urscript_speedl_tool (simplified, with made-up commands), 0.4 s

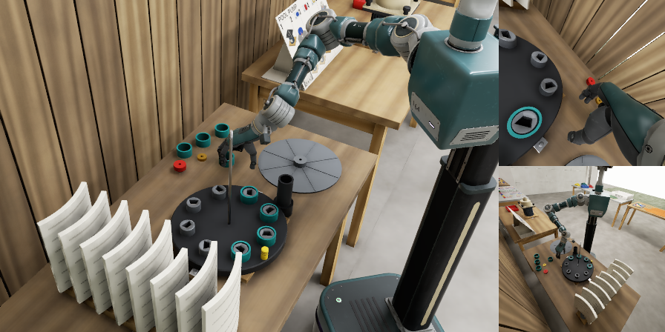R 9 1000 1196, 0 100 -1, -98 0 19, 71, tips 15 4 125, 24 90 126, 6 90 126, -10 40 66, -21 39 60. Base. Camera 1801, 3 64 76, 100 -4 0

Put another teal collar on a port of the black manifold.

speedl(in_tool([-0.182, 0.106, 0.068, -0.01, 0.00, 0.51]), a=5)
rq_move(64)
set_thumb([0.000, 0.000, 0.000])
set_index([0.000, 0.000, 0.000])
set_middle([0.000, 0.000, 0.000])
set_ring([0.000, 0.000, 0.000])
set_little([0.000, 0.000, 0.000])
set_base([0.000, 0.000, 0.000])
